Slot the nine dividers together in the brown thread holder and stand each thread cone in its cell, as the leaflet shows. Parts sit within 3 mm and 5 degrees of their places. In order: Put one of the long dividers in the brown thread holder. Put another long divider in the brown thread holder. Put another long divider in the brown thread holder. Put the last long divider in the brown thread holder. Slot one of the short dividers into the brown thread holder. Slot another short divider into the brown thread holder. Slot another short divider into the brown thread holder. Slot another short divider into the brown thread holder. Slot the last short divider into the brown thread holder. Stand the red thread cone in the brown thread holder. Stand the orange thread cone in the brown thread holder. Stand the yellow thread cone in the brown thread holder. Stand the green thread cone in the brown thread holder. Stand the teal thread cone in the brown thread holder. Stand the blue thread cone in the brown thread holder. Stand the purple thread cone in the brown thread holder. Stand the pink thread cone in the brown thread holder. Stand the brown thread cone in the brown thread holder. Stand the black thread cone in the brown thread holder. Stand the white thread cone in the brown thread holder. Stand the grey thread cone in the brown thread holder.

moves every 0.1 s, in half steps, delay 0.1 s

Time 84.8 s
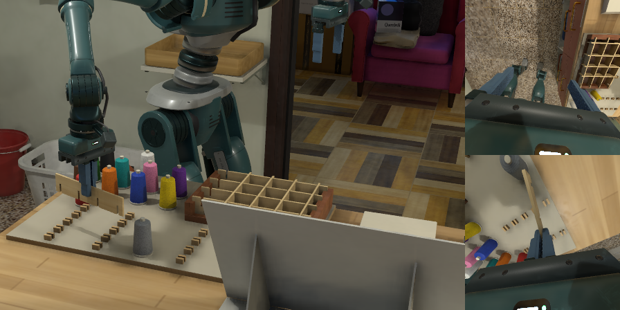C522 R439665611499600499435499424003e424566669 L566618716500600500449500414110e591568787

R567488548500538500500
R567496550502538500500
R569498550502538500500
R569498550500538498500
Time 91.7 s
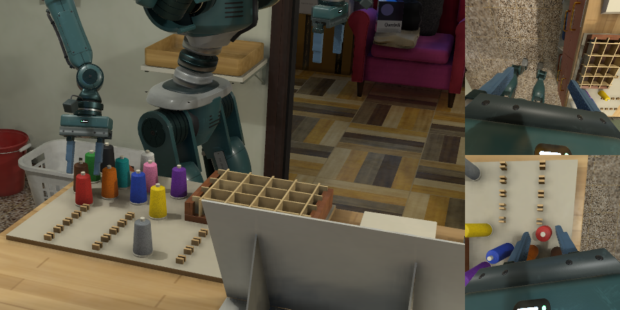C522 R425677651497590456400499505051e400563704 L566618716500600500449499414110e591568787

R500524500e489530504
R500512500
hold
hold
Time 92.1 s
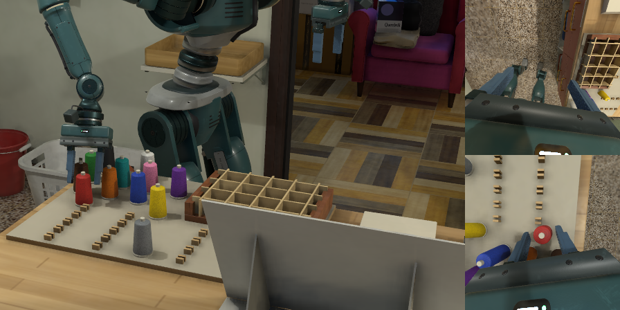C522 R425680651497590456400499505051e399567704 L566618716500600500449499414110e591568787

R500500500500500500460
R500500500500500500460
R500500500500500500460
R500500500500500500464
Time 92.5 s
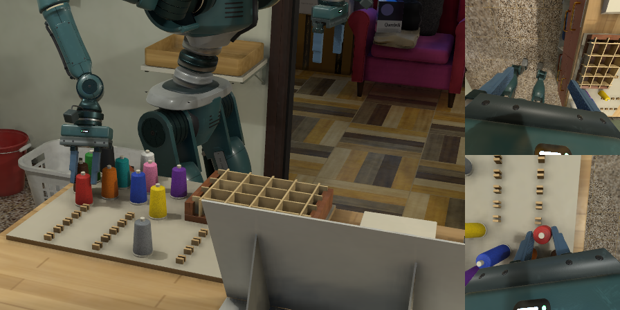C522 R425680651497590456400499505033e399567704 L566618716500600500449500414110e591568787

hold
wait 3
R500482500
R502464498500498498500
R515442492502490500500
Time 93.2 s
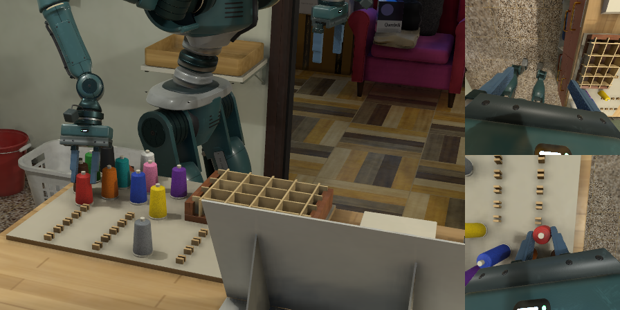C522 R425678651497590456400499505033e400564705 L566618716500600500449500414110e591568787

R535426484504482501500
R560430470504478501500
R580444461502476500500e562438446
R591458457502474500500
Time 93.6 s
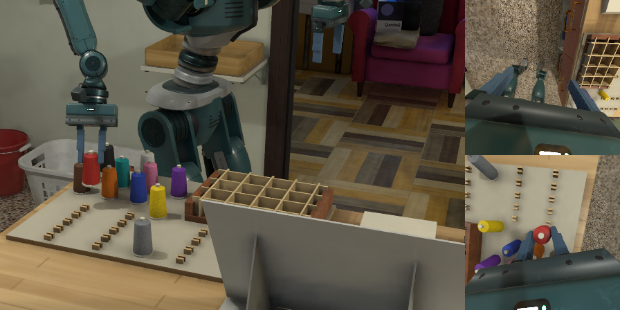C522 R434663646502591458400499492033e411547697 L566618716500600500449500414110e591568787

R595468455502476500500
R599476456502476500500
R600480458502474500500e573480443
R602484461500474500500e576484446
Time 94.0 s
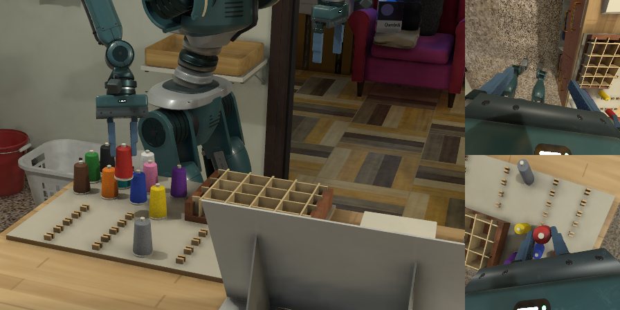C522 R455657637509592461404498473033e426541683 L566618716500600500449500414110e591568787

R606486463500474498500
R607488467500474498500
R606490471500476498500e577494462
R608492476498476498500e583494467
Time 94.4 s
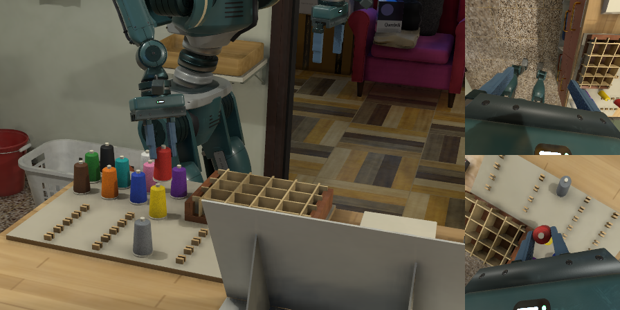C522 R479654629517592465411499455033e444539673 L566618716500600500449500414110e591568787

R609494480498474498500e590494473
R610496486498474498500e573506476
R609498490498474498500e533526473
R609500494498474498500e499546467
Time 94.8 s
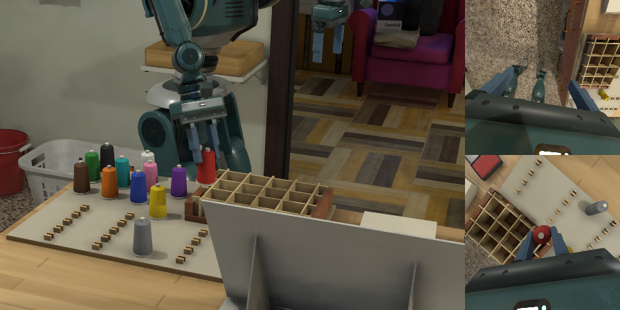C522 R503654625524592468421499439033e459541667 L566618716500600500449500414110e591568787

R608502496498476498500
R608506496496476497500
R608512500496476497500
R597524502497478495500
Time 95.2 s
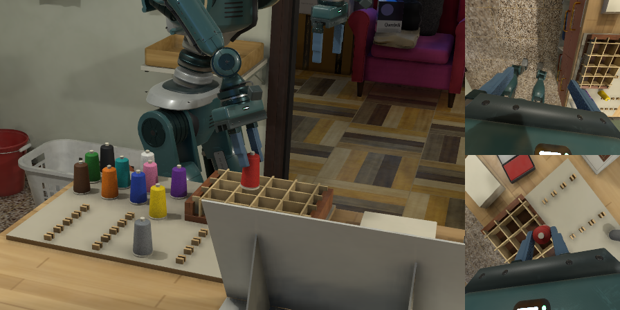C522 R526655625530591472433499425033e466550660 L566618716500600500449500414110e591568787

R583534502497480495500
R553536501496484497500e553528489
R524532500498490498500e534520494
R506518499e514508498
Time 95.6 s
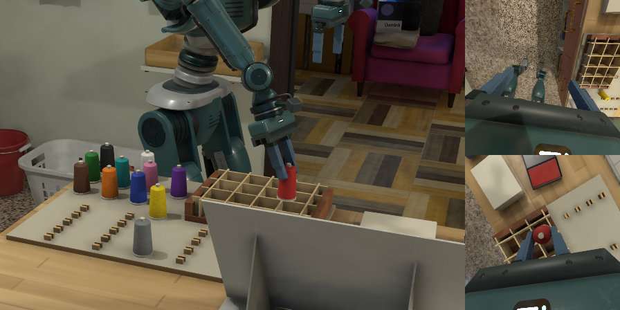C522 R541663625535590475444499417033e476557657 L566618716500600500449500414110e591568787

hold
hold
hold
R504498503500498500500
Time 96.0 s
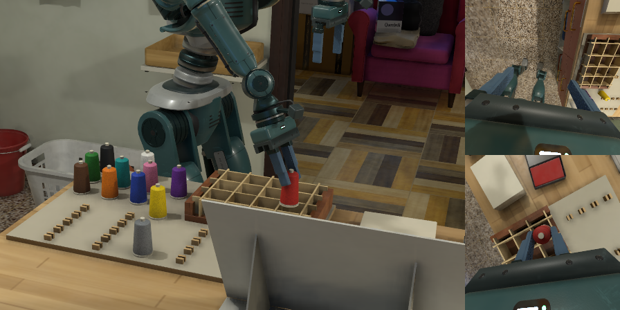C522 R542664625536590475445499417033e477557657 L566618716500600500449500414110e591568787

R510500504500496500500
R508512503
R502526500e507518493
R500538500e502534488
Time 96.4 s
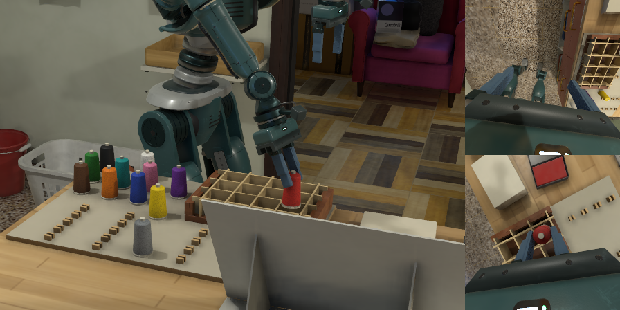C522 R543667626537590476446499416033e478559657 L566618716500600500449499414110e591568787

R498546500e506536489
R500540500
R500526500
R500514500
